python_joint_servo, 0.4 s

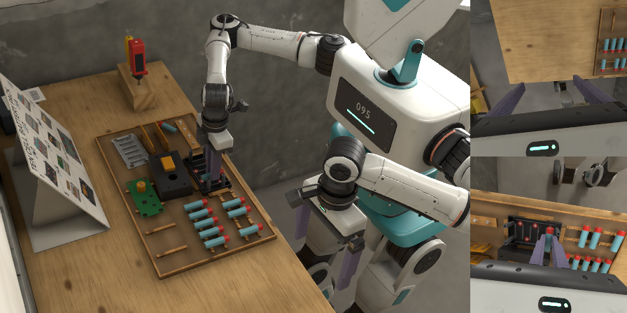R joints 87 56 -89 116 -93 89 -116, 408 -240 58, 1 0 -100, 8 100 0, 17. L joints 123 48 -100 97 -66 102 -131, 441 251 261, 0 0 -100, 0 -100 0, 128. Torso joints 367. Base. Camera 975 753 1154, -40 -62 -67, -86 50 5
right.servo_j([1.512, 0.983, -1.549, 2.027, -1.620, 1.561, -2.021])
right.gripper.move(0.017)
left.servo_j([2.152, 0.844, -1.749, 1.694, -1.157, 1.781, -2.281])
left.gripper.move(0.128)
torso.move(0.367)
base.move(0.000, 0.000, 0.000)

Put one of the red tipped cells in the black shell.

right.servo_j([1.496, 0.987, -1.581, 2.025, -1.641, 1.520, -2.033])
right.gripper.move(0.012)
left.servo_j([2.147, 0.848, -1.751, 1.702, -1.161, 1.774, -2.279])
torso.move(0.370)
